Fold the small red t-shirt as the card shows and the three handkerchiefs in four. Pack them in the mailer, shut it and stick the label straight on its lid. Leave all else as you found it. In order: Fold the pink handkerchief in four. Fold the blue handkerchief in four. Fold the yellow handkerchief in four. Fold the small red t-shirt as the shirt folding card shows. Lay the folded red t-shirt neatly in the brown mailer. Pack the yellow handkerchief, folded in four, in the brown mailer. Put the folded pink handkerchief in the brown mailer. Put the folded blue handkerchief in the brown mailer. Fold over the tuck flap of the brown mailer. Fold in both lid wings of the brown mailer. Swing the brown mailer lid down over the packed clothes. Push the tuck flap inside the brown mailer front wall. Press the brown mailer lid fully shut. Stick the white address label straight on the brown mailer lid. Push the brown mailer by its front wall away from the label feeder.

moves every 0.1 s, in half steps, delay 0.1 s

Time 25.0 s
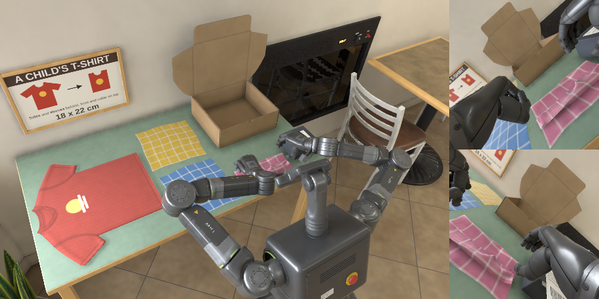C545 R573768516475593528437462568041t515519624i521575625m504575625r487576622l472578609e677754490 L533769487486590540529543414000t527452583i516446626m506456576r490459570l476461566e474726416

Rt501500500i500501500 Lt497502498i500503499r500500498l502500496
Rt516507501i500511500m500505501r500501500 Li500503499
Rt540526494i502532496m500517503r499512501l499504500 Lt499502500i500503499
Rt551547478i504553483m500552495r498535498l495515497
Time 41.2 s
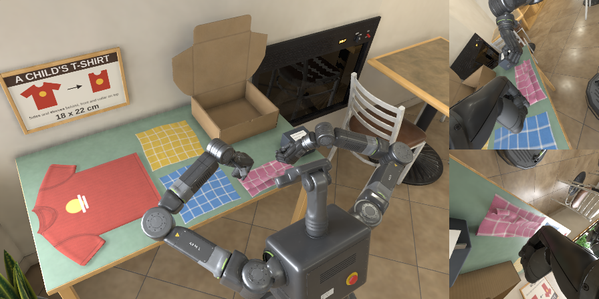C545 R567766511441550564464555424000t521544580i517548624m506543575r490540566l478539560e674746491 L527762471500600500423500436000t521456580i517452625m506456574r490460566l478461560e460739401

R531490497441546487500
R530488492444544488500
R528484489450540488500
R528482486454538487500e488502508
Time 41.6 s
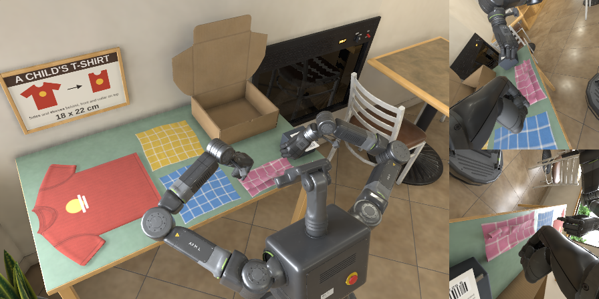C545 R575765510467580551442525423000t521544580i517548624m506543575r490540566l478539560e672745493 L527762471500600500423500436000t521456580i517452625m506456574r490460566l478461560e460739401

R524480485457534487500
R521482484460530487500
R519480486463526487500
R519480486468524488500e490502506
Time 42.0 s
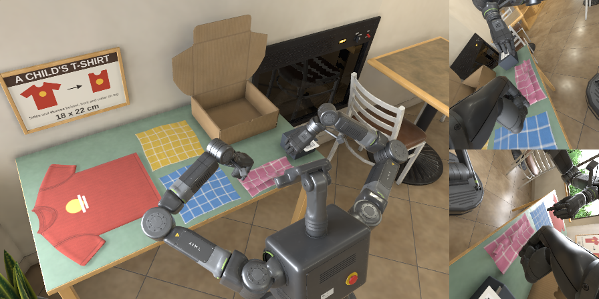C545 R581762507485595528426508433000t521544580i517548624m506543575r490540566l478539560e671745494 L527762471500600500423500436000t521456580i517452625m506456574r490460566l478461560e460739401

R517480486472520490500
R514482485475516490500
R511482488479514491500
R511486491483512493500
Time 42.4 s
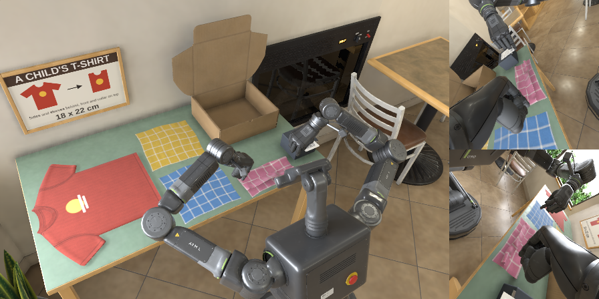C545 R585759504495599509418502443000t521544580i517548624m506543575r490540566l478539560e670745494 L527762471500600500423500436000t521456580i517452625m506456574r490460566l478461560e460739401

R509488492488510495500
R505490493490506495500e491502505
R503492495495504497500e490506506
Re497506503
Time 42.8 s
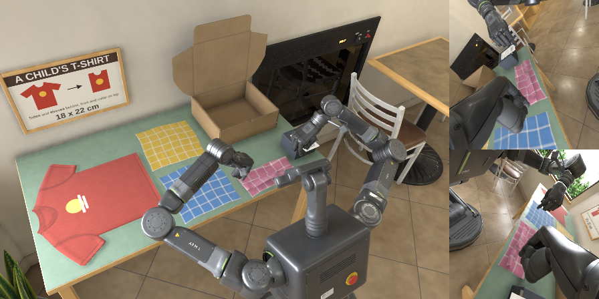C545 R587757502500600500414500449000t521544580i517548624m506543575r490540566l478539560e669746495 L527761471500600500423500436000t521456580i517452625m506456574r490460566l478461560e460739401

R500498497
hold
hold
hold
Lt500500503i499496501
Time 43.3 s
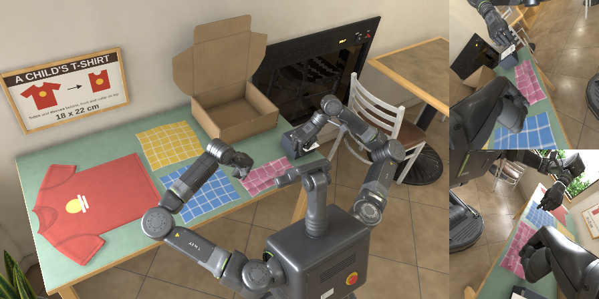C545 R587757502500600500414500449000t521544580i517548624m506543575r490540566l478539560e669746495 L527762471500600500423500436000t521456580i517452625m506456574r490460566l478461560e460739401

Lt499502518i498481504
Lt497520538i498460503
Lt495548539i499451499
Lt495552523i500463496
Lt498534505i500476495l501500500
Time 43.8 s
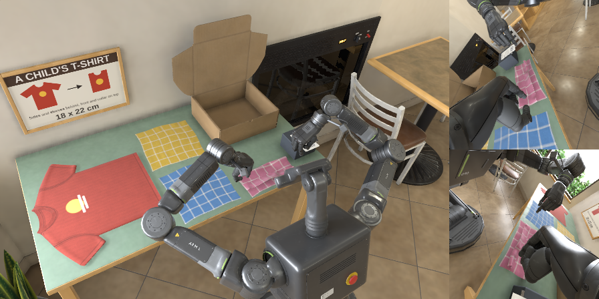C545 R587757502500600500414500449000t521544580i517548624m506543575r490540566l478539560e669746495 L527762471500600500423500436039t517487624i515411628m506456574r490460566l478461560e460739401

Lt499514498i500489497
Lt500505498
Lt500503499
Ri500497499
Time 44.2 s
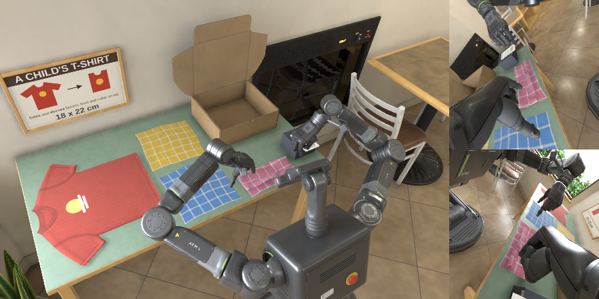C545 R587757502500600500414500449000t521544580i517548624m506543575r490540566l478539560e669746495 L527762471500600500423500436070t515511623i515395624m506456574r490460566l479461560e460739401

Rt500500503i500501501
Rt499498518i498518504
Rt497480538i497540504
Rt495452539i498547500l501500500
Rt495448523i500539495
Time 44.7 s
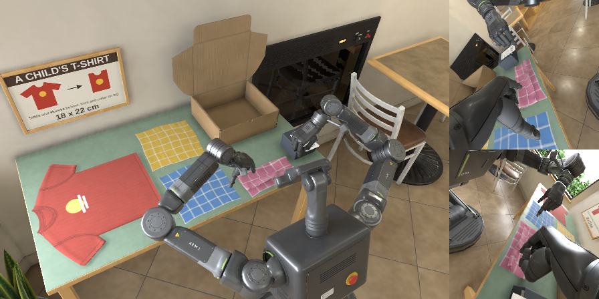C545 R587757502500600500414500449010t519535610i515576629m506543575r490540566l478539560e669746495 L527762471500600500423500436071t515512623i515395624m506456574r490460566l479461560e460739401

Rt498466505
Rt499486498
Rt500495498
Rt500497499
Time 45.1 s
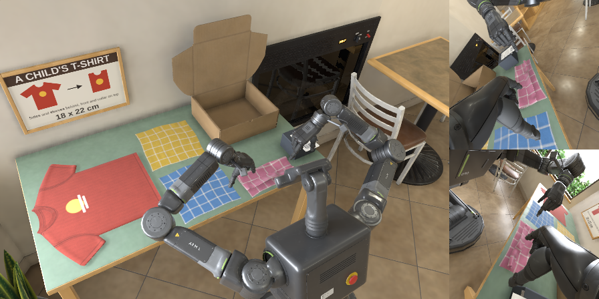C545 R587757502500600500414500449067t515490624i515601625m506543575r490540566l478539560e669746495 L527762471500600500423500436071t515512623i515395624m506456574r490460566l479461560e460739401

hold
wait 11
R497502497t500502501i500502499 L504500499t500499501i500501501
R497506497t500504501i500501500 L508504501t500497501i500503501
R497510497t500504501i500501500 L514506501t500493502i500504501r500500499
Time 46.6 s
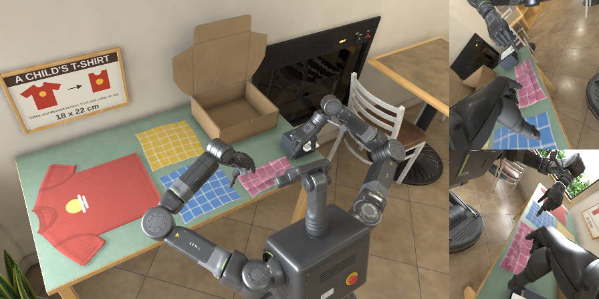C545 R587757502500600500414500449068t515489623i515600625m506543575r490540566l478539560e669746495 L528762471500600500423500436071t515512623i515396624m506456574r490460566l479461560e460739402

R499510496t500505501i500499500 L514506501t500498500i500505501
R499512496t500505502i500497501m500500499 L515506502t500497501i500503501
R496512495t500512502i500490502m500500497r500500498l500501498 L517508501t500494502i500507502l500500499
R495514497500502500500t500504500i500500499m499500500r501500500l501500500 L517508501t500499500i500503500l500499500
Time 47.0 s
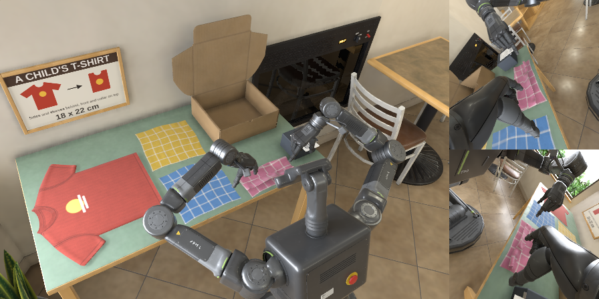C545 R587760502500600500414500449060t515495625i515597626m506543574r490540566l478539559e670747494 L531764472500600500423500436064t515507625i515400626m506456574r490460566l479461560e461740404

R496516495i500499499m500500501r500500501 L517510501t500496499i500503499l500499500
R498516494t500499499r500500501l500500501 L517510501t500500499i500501499r500500501l500500501
R496516495t500504499i500496499 L517512501t500496500i500503500
R496518495t500503500i500497500 L518512503t499495500i499505500
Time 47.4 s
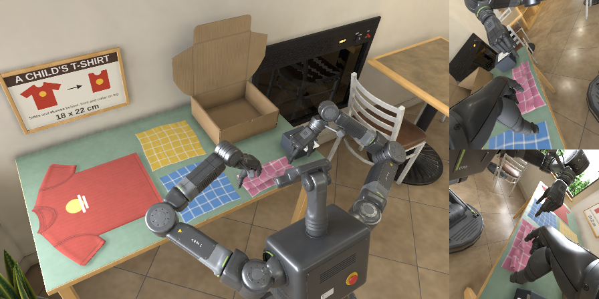C545 R586764501500600500413500450054t516499625i515594626m506543574r490540566l479539559e671749494 L535766473500600500423500436057t516503624i515405625m506456574r490460566l478461560e462740406

R497520497500502500500t500505500i500495500 L515514502t499493500i499507500
R497518497t500505500i500495500 L515514502t500490500i500504500
R496518495t500507500i500494500 L517516501t500495500i500506500
R496520495t500510500i500490500 L514516501t500492500
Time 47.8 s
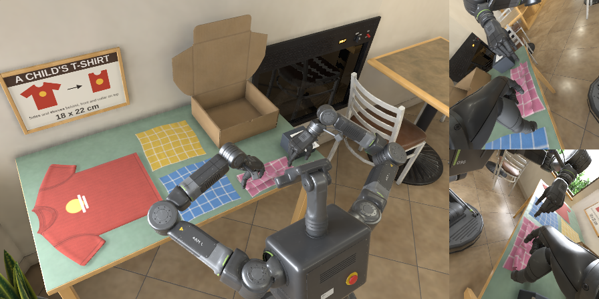C545 R585768501500600500413500451045t516506625i515587626m506543574r490540566l478539560e672750493 L539770474500600500423500436044t515493625i515412626m506456574r490460566l478461560e464742409

R497520497t500506500i500493500m500500499r500500499 L511516501t500495500i500506500
R497520497500502500500t500517498i501483498m500500497r500500497l501500498 L511516501t500491500i500504500e504502507
R497520497t500501500i500498500m500500501r500500501l501500500e503498497 L511516501t500491500i500506500
R499520496t499503500i499496500m500500501r500500501e503500497 L508516501501500502500t500491500i500506500
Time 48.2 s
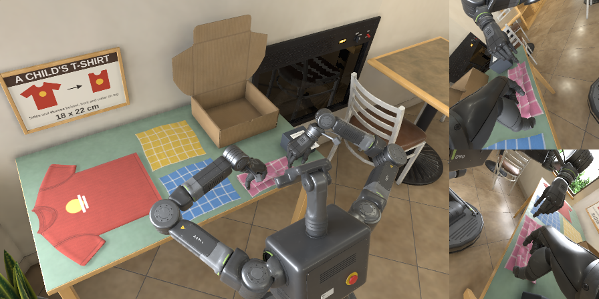C545 R585774501500600500413500451024t516519624i516573625m506544572r490540564l479539559e673751493 L541774474500600500423500436033t515485625i515419626m506456574r490460566l478461560e464742410

R499516496t499501501i499497501l500500501 L507516499t500495499i501509499m500500499r500500499l501500499
R499518496i500495500 L506518498t500501500i500502500m500500501
R497518497t500505500i500496500 L504518499t500497500i500505500m500500501
R499518498t500504499i500495499 L503516497
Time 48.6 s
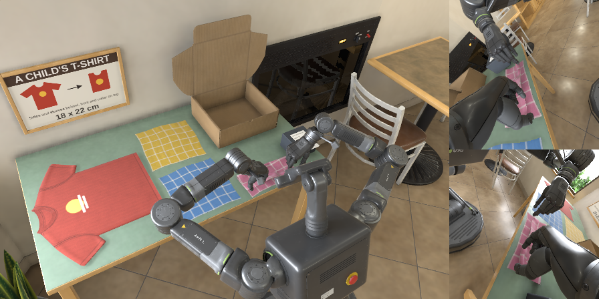C545 R584778500500600500413500451022t515520625i515571626m506543574r490540566l479539559e674753492 L543778475500600500423500436024t515480624i515425625m506456574r490460566l479461559e465744411

R499516498t501509498i501490498m500500498r500500498l500500498 L503516497t500496500i500505500
R500514497t500502500i500498500m499500500r499500500l501500500 L502516499t500494499i500506499m500500499
R499512496t500505499i500496499m500500499r500500499l500500499 L502514499t501487497i501513497m500500497r500500497l500500498
R499512496t499498501i499505501m500500501r500500501l500500501 L502512499t500499500i500501500m501500500r500500501l500500501
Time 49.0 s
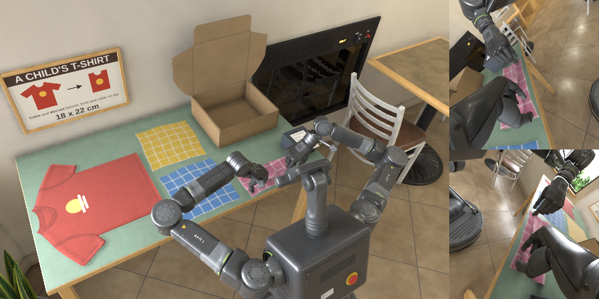C545 R584782501500600500413500452013t515526624i516565625m506543573r490540565l479539559e674754492 L544782475500600500423500436015t515474624i515432625m506457574r490460565l479461559e465746412

R500512497t500499501m500500501 L502512499t500496499i500504499m500500499r500500499l500500499
R499510498t500498501r500500501 L500512497t499506501i499495501m500500502r500500502l500500501
R499506498i500501500 L500510497
R500502497
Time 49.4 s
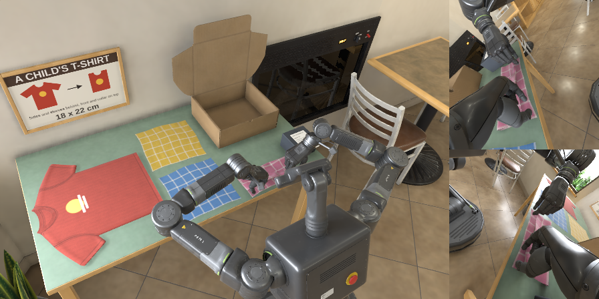C545 R584785500500600500413500451015t515525625i515568625m506543574r490540566l479539559e675755492 L544785475500600500423500436011t515472624i515434624m506457573r490460565l479461559e465748412

hold
L500498497
R499498498
hold
hold
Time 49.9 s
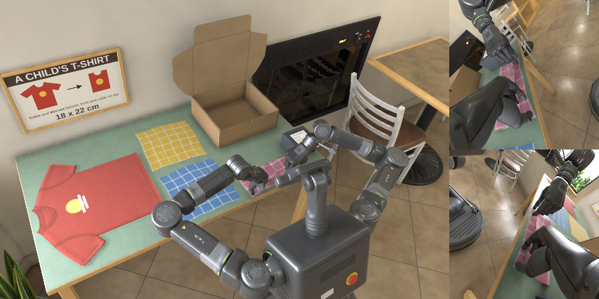C545 R584785501500600500413500452015t515525625i515568625m506543574r490540566l479539559e675755492 L544785475500600500423500436015t515475624i515432625m506457574r490460566l479461559e465748412

hold
R500500497 L499500498
R500502497 L499504498
R500504497
R499502498 L499502496
R499502498 L499504496i500499501
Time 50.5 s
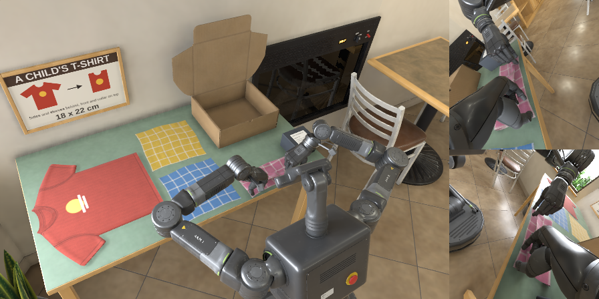C545 R584786500500600500413500452015t515525625i515568625m506543574r490540566l479539559e675755491 L544786475500600500423500436015t515475624i515432625m506457574r490460566l479461559e465748412

R500504497 L500506497
hold
hold
hold
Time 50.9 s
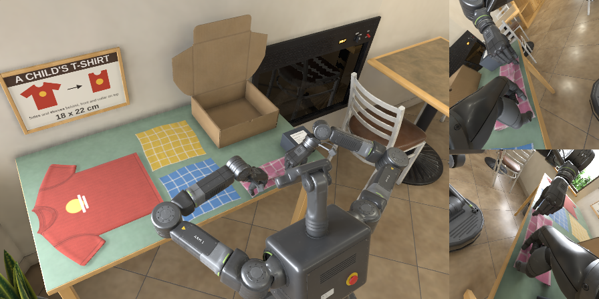C545 R584786500500600500413500452015t515525625i515568625m506543574r490540566l479539559e675755491 L544786475500600501423501436015t515475624i515433625m506457574r490460566l479461559e464749411

R497502497t501506500i500496500 Lt500496500i500504500
R496502495 L502504499
R495502497i500496500 L503504500i500505500
R493502495t500505500i500495500 L503504500t500497500i500505500
R495502494t500505500 L503504500t500497500i500505500
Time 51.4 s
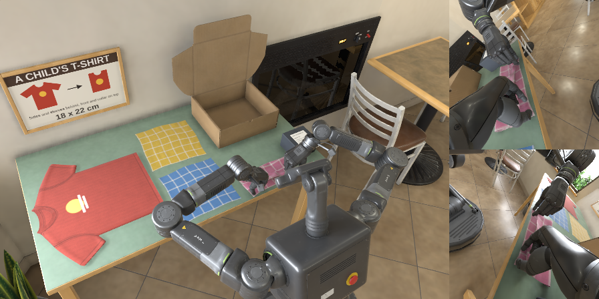C545 R583786500500600500412500452008t515531625i516564625m506543574r490540566l479539559e674755492 L545786476500600501423501436009t515471624i515437625m506457574r490460566l479461559e465749412

R495500494t500505500i500495500 L503502500t500497500i500505500
R495502494t500506500i500495500 L503504500t500497500i500505500
R492502494500500500500t500506500i501495500 L503504500t500497500i501506500
Rt500506500i501494500 L503504500t500497500i501506500
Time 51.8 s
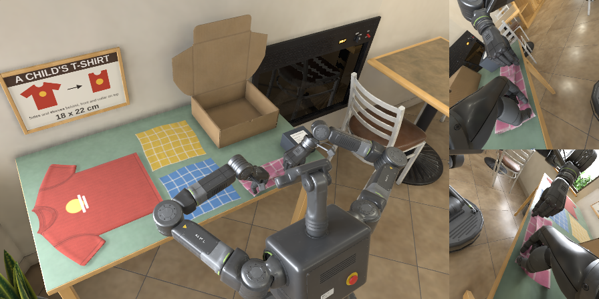C545 R582786500500600500412500452000t515537625i516558626m506543574r490540566l479539559e673755492 L546786476500600501423501436003t515467624i516442626m506457574r490460566l479461559e466748413

R495502494t500506500i501494500 L503504500t500496500i501506499
R495502494t500507500i501494500 L503504500t500496500i501507499
Ri501493499 Lt500496500i501506499
Rt500505499i501492498 L499502496t500496500
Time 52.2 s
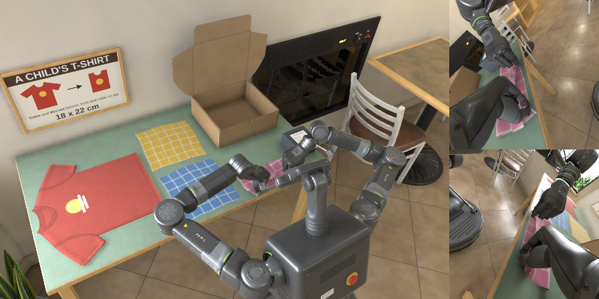C545 R582786499500600500412500452000t515540626i516555627m506543574r490540566l479539559e673755493 L546786477500600501423500436000t515464624i517449626m506457574r490460566l479461559e466748414

R500502497t501512496i502486496m500500499r500500499 Lt500495500i501504499
Rt502520493i504479492m500500497r500500497l501500497 Lt500495500
Rt503527490i505474489 Lt500498499i500502499
Rm500500497r500500497 Lt501490497i501510497m500500499r500500499l500500499
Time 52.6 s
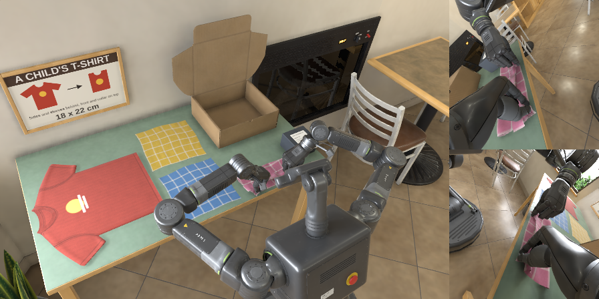C545 R582786499500600500412500452000t515541626i516554626m506543572r490540563l479539557e673755493 L546786477500600500423500436000t515462625i517449626m506457574r490460566l479461559e466748414

Rm500500497r500500497l501500497 Lt502482494i503517493m500500497r500500497l500500497
Rm500500497 Lt503476491i504522490l501500497
Rm500500497r500500497 Lm500500497r500500497
Rm500500497r500501497l500500498 Lm500500497r500500497l501499498
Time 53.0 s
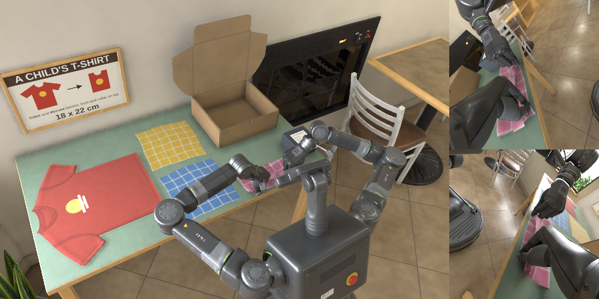C545 R582786499500600500412500452000t515541626i516554626m506543568r490540560l479539554e673755493 L546786477500600500423500436000t514461625i517451625m506457571r490460563l479461556e466748414

Rm500500497 Lt504477491i504521490m500500497r500500497l501499498
Rm500500497r500501498l500501498 Lt505479492m500500497r500500497l500500498
Rr499501498 Lm500500497r500500497l500500498
Rm500501498 Lm500500497l500500498
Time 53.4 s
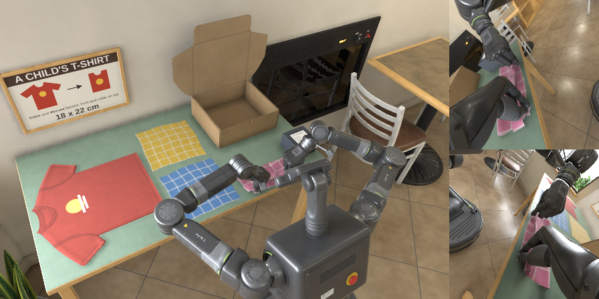C545 R582786499500600500412500452000t515541626i516554626m506544564r490541557l479540552e673755493 L546786477500600500423500436000t509458624i518455624m506457567r490460559l479460554e466748414

R499496498r500501499l500501499 L497496500m500500497r500499498l500499498
R499486498r500501499 L497484500m500500497
R497474500500502500500l500501499 L496472501m500499498r499499498l500499499
R498464501r500501499 L494466500r499499499l500499499
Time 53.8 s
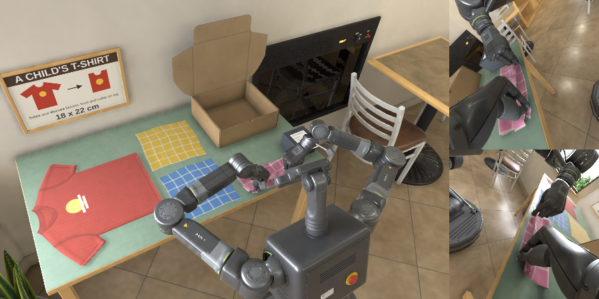C545 R581783499500600500412500452000t515541626i516554626m506545563r490542556l478541551e672754493 L546784477500600500423500436000t509458624i518455624m506456564r490459557l479459552e466747414

R497462503 L494464500t508480492m500499499
R495460504500502500500 L494460502499502498500r500498499
R495456504 L493458504
R495454504500502500500 L493454504t507505503i498490504m500500501r500499500
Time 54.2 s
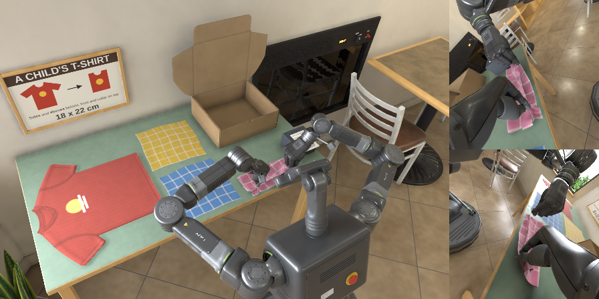C545 R581775501500600500412500453000t515541626i516554626m506545563r490543556l478541551e670752495 L544776478500600500422500437000t508451621i519461621m506455563r490457556l478458551e467744414

R495452504 L493452504t507506503i498489504m500501505r500501504l501501503
R494450505502502499500 L492450507500502500500t507506503i498489504m500501507r500502506l501502505e508474503
R492448507 L491448508t508500501i500495502m500501506l500502505
R492446509 L491446508500502500500t507500501m500500502l500500502
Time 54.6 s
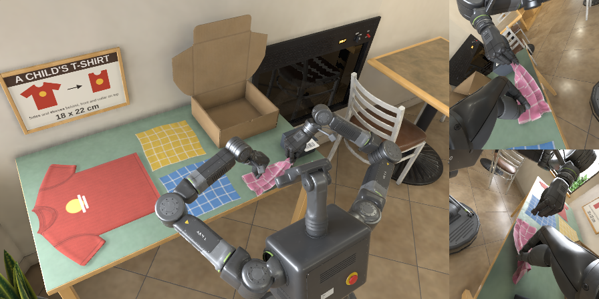C545 R580765502500600500411500454000t515542626i516554626m506545563r490543556l478541551e666749496 L543765480500600500422500438000t507453622i518458622m506456569r490459562l479461556e469738415

R492446509 L491446508r500500499
R492444509500502500500e478474508 L489444509500502500500i500496502m500500499l500499499
R492444509 L489444509t506502501
R491442511 L488444510i501496502m500500499
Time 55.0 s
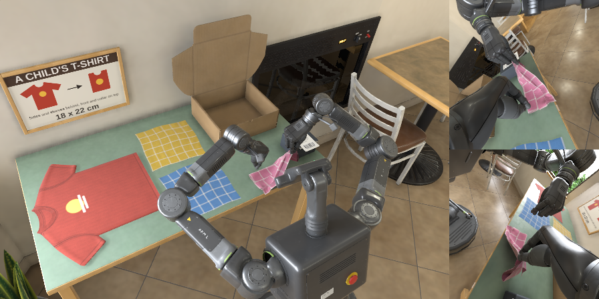C545 R578753505500600500411500455000t515541626i516554626m506545563r490543556l478541551e661743498 L541754482500600499421500439000t508452622i519457623m506456569r490459561l478460555e471734417

R489444509 L489444512500502500500t505506502i500492503m500500501r500500502l501501501e517472507
R488446510500502500500 L489446512m500500503r500500503l501501502e519472510
R489446512 L489446512501502502500t504506502i500492503m500500504r500500504l501501503e520476511
R489450512 L489450512m500500503e520478511
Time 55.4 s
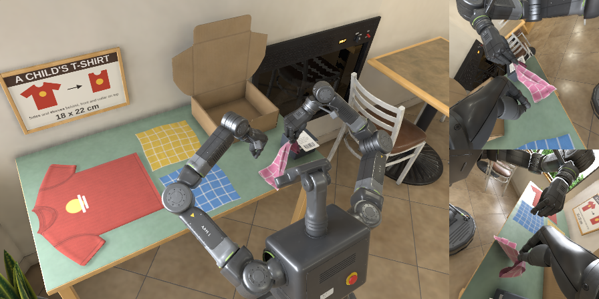C545 R576742508500600499410500456000t515541626i516554626m506545563r490543556l478541551e655738500 L538742485500600499420500440000t508454622i519456623m506456571r490459564l479461557e475728419

R491450511 L489450512500502500500m500500502l500500502e521476509
R491454511 L489454512r500500501e521478509
R488454510502502499500 L491454511t503505501m500500501
R489458509 L491458511i501493502
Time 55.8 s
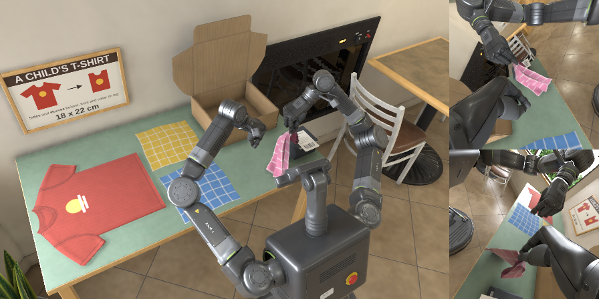C545 R574732511500600500410500456000t515541626i516554626m506545563r490543556l478541551e648732501 L536732489500600499420499441000t508454622i519455624m506456573r490459565l479461559e480723420

R489462509 L491462511503502500500t503504501i501494502
R492464509 L492464509t503502501i501497501
R492468507 L492470509t503500500i501498501m500500499r500500499l500500499
R492470507 L494472508500500500500m500500498
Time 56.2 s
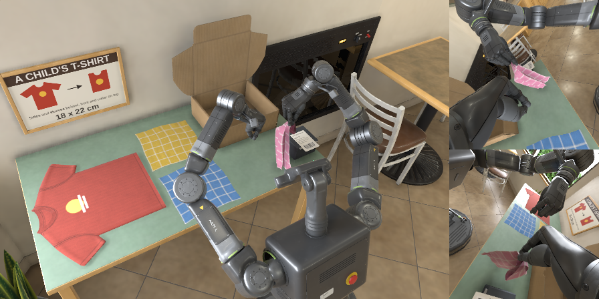C545 R572725514501600500410500457000t515541626i516554626m506545563r490543556l478541551e642727500 L535725491500600500419500441000t509456622i520453625m506456574r490459565l479461559e484719422

R494478502 L495480504r500500498l500500498
L497488500t502499500i500501500m500500498r500500498
Lm500500497r500500497l500499498
Ll501499498
